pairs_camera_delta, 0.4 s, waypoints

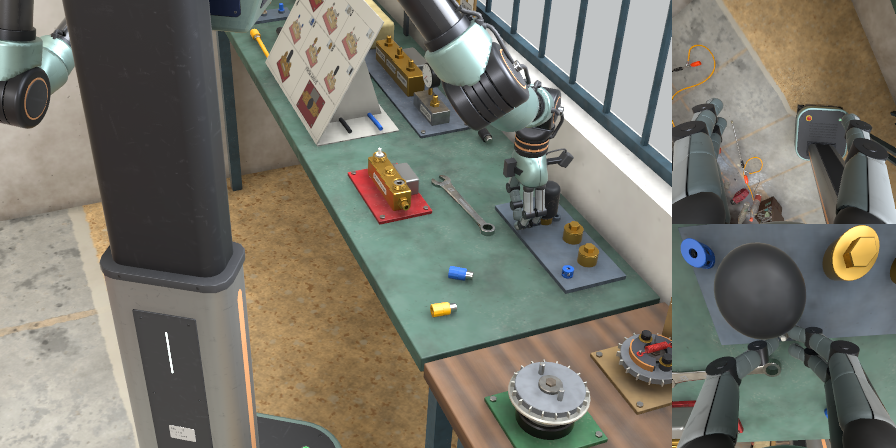R 344 -12 1718, 1 81 59, 30 56 -77, 9, tips 0 -14 145, 12 12 147, -12 12 147. L -407 -265 1809, 0 63 78, 97 20 -16, 126, tips 0 75 145, 12 -74 147, -12 -74 147. Base. Camera 1043, -1 -81 -59

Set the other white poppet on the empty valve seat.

R: position x=+0 y=+0 z=+0 grip=-9 thumb thumb_x=+0 thumb_y=+6 thumb_z=+0 index index_x=+0 index_y=-7 index_z=+0 middle middle_x=+0 middle_y=-6 middle_z=+0 | L: position x=+0 y=+0 z=+0 | base forward=+0 left=+0 turn_left=+0.0
